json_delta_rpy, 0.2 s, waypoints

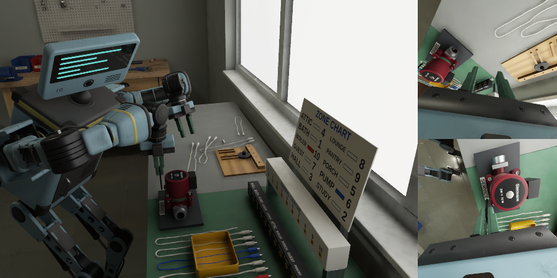R 469 -70 177, 0 0 -100, 87 50 0, 4. L 453 216 201, 31 -15 -94, 42 91 0, 40. Base. Camera 992 -971 737, -32 86 -40, 94 34 -4

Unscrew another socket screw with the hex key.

{"right": {"position": {"x": -11.3, "y": 12.1, "z": 0.8}, "rotation": {"roll": 0.0, "pitch": 0.0, "yaw": -27.0}, "grip": 0.00}, "left": {"position": {"x": 0.4, "y": -0.2, "z": 0.2}, "rotation": {"roll": 0.0, "pitch": 0.1, "yaw": 0.0}}, "base": {"forward": 0.0, "left": -0.2, "turn_left": 0.0}}
